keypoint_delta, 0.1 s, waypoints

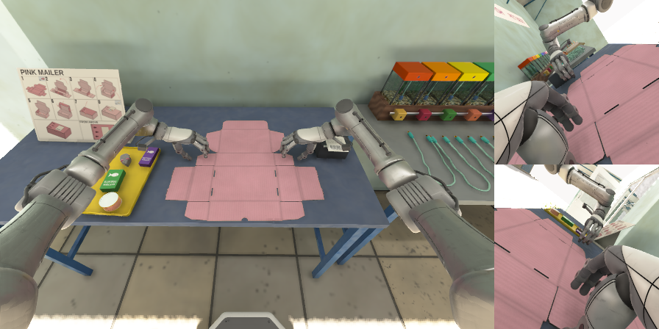R 180 591 574, -34 94 1, -94 -34 3, 53, tips 13 16 134, 25 86 135, 7 86 135, -11 87 131. L -199 590 573, 34 94 1, -94 34 -3, 54, tips 13 -16 134, 25 -86 135, 6 -85 135, -11 -87 131. Base. Head 0 48. Camera 630, 0 75 67, 100 0 0

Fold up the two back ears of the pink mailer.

R500500500506502501498500501t500500500i500500500m500499500r500500500 L501500500503499501495503501t500500500m500499500r500500500 B500501500 E501500
